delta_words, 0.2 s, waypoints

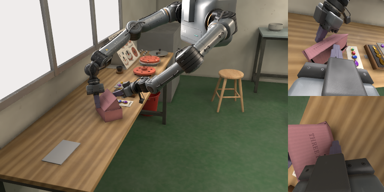R -267 699 1379, 17 87 -47, -94 0 -35, 0. L -170 646 1423, -84 42 34, 38 0 93, 0. Base. Camera 767, 0 42 91, 100 1 0

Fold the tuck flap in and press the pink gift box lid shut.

R right 1 tipaway 0 open 4 L left 5 down 8 near 5 tipaway 2 tipleft 4 open 5
